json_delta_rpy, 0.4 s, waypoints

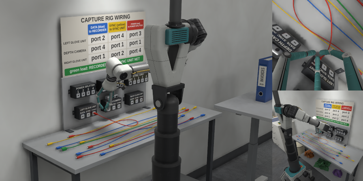R 552 -91 117, 38 -7 -92, -15 98 -14, 12, tips 0 -13 198, 11 6 198, -10 5 199. Base. Camera -1193 1428 843, 68 -69 -26, -71 -70 1

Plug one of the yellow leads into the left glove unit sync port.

{"arm": {"position": {"x": -11.0, "y": -104.5, "z": -3.1}, "rotation": {"roll": 6.8, "pitch": -3.9, "yaw": -8.8}, "thumb": {"thumb_x": 0.0, "thumb_y": 0.0, "thumb_z": 1.2}, "index": {"index_x": 0.4, "index_y": -0.1, "index_z": 0.9}, "middle": {"middle_x": -1.7, "middle_y": 1.2, "middle_z": 0.9}}, "base": {"forward": 0.1, "left": -0.5, "turn_left": 0.0}}
